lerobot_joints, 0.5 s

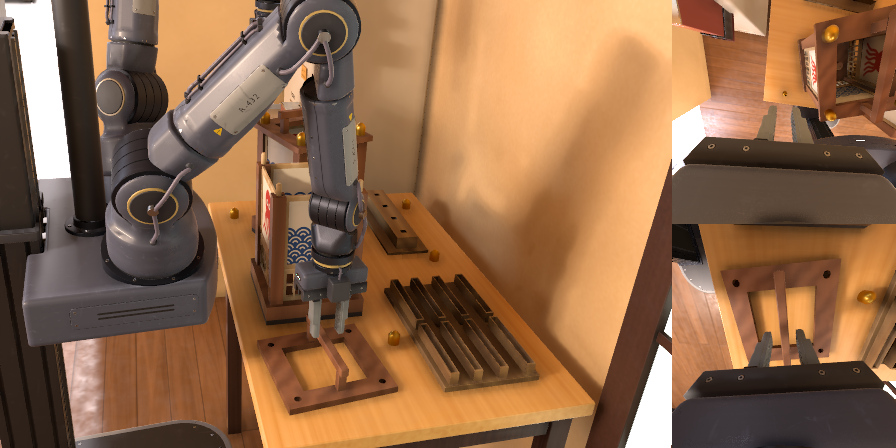R joints 5 37 -8 130 -58 18 -48, 330 -243 86, -1 0 -100, 100 5 -1, 34. L joints -43 9 -66 97 -10 71 -20, 381 383 364, 1 0 -100, 0 -100 0, 20. Torso joints 549. Base. Camera -10 -1144 756, 32 84 -44, 94 -32 6
{"right_j1.pos": 5.0, "right_j2.pos": 37.3, "right_j3.pos": -7.7, "right_j4.pos": 129.6, "right_j5.pos": -57.9, "right_j6.pos": 17.9, "right_j7.pos": -47.6, "right_grip.pos": 31, "left_j1.pos": -42.7, "left_j2.pos": 9.3, "left_j3.pos": -66.3, "left_j4.pos": 97.0, "left_j5.pos": -10.4, "left_j6.pos": 71.1, "left_j7.pos": -20.1, "left_grip.pos": 19, "t1.pos": 549.3, "forward.pos": 0.0, "left.pos": 0.0, "turn_left.pos": 0.0}

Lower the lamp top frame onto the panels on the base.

{"right_j1.pos": 0.9, "right_j2.pos": 44.1, "right_j3.pos": -14.9, "right_j4.pos": 128.6, "right_j5.pos": -67.2, "right_j6.pos": 10.0, "right_j7.pos": -37.7, "right_grip.pos": 31, "left_j1.pos": -42.6, "left_j2.pos": 9.4, "left_j3.pos": -66.3, "left_j4.pos": 97.1, "left_j5.pos": -10.3, "left_j6.pos": 71.0, "left_j7.pos": -20.2, "left_grip.pos": 19, "t1.pos": 549.9, "forward.pos": 0.2, "left.pos": 0.0, "turn_left.pos": 0.0}
